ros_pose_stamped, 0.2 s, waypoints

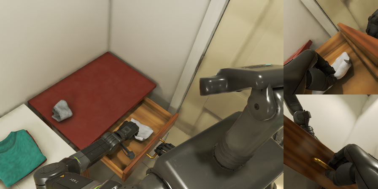R 253 -131 693, 89 29 -34, 32 12 94, 0, tips 16 43 123, 20 54 124, 4 53 124, -13 57 121, -27 55 109. L 386 -80 694, 13 -38 -92, -30 87 -40, 0, tips 15 -38 125, 21 -52 126, 4 -51 126, -13 -47 122, -28 -49 110. Base. Camera -42 326 1699, 48 -44 -76, -54 -83 14
right_pose: {position: {x: 0.2531, y: -0.1315, z: 0.6926}, orientation: {x: 0.476, y: 0.667, z: 0.462, w: 0.339}}
right_gripper: {position: 0.0000}
right_thumb: {thumb_x: 0.0155, thumb_y: 0.0428, thumb_z: 0.1233}
right_index: {index_x: 0.0201, index_y: 0.0538, index_z: 0.1241}
right_middle: {middle_x: 0.0038, middle_y: 0.0527, middle_z: 0.1243}
right_ring: {ring_x: -0.0125, ring_y: 0.0573, ring_z: 0.1206}
right_little: {little_x: -0.0275, little_y: 0.0554, little_z: 0.1087}
left_pose: {position: {x: 0.3860, y: -0.0799, z: 0.6938}, orientation: {x: -0.161, y: 0.965, z: -0.202, w: 0.035}}
left_gripper: {position: 0.0000}
left_thumb: {thumb_x: 0.0148, thumb_y: -0.0384, thumb_z: 0.1253}
left_index: {index_x: 0.0209, index_y: -0.0525, index_z: 0.1263}
left_middle: {middle_x: 0.0041, middle_y: -0.0509, middle_z: 0.1256}
left_ring: {ring_x: -0.0127, ring_y: -0.0469, ring_z: 0.1216}
left_little: {little_x: -0.0280, little_y: -0.0489, little_z: 0.1096}
base: {forward: 0.0000, left: 0.0000, turn_left: 0.000}

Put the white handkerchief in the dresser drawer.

right_pose: {position: {x: 0.2545, y: -0.1323, z: 0.6940}, orientation: {x: 0.478, y: 0.666, z: 0.466, w: 0.332}}
right_gripper: {position: 0.0002}
right_thumb: {thumb_x: 0.0188, thumb_y: 0.0748, thumb_z: 0.1053}
right_index: {index_x: 0.0197, index_y: 0.0399, index_z: 0.1180}
right_middle: {middle_x: 0.0042, middle_y: 0.0477, middle_z: 0.1215}
right_ring: {ring_x: -0.0117, ring_y: 0.0539, ring_z: 0.1196}
right_little: {little_x: -0.0272, little_y: 0.0523, little_z: 0.1079}
left_pose: {position: {x: 0.3808, y: -0.0666, z: 0.6833}, orientation: {x: -0.161, y: 0.968, z: -0.189, w: 0.033}}
left_thumb: {thumb_x: 0.0173, thumb_y: -0.0604, thumb_z: 0.1165}
left_index: {index_x: 0.0204, index_y: -0.0395, index_z: 0.1217}
left_middle: {middle_x: 0.0045, middle_y: -0.0452, middle_z: 0.1228}
left_ring: {ring_x: -0.0127, ring_y: -0.0476, ring_z: 0.1216}
left_little: {little_x: -0.0278, little_y: -0.0498, little_z: 0.1096}
base: {forward: -0.0002, left: 0.0000, turn_left: 0.000}
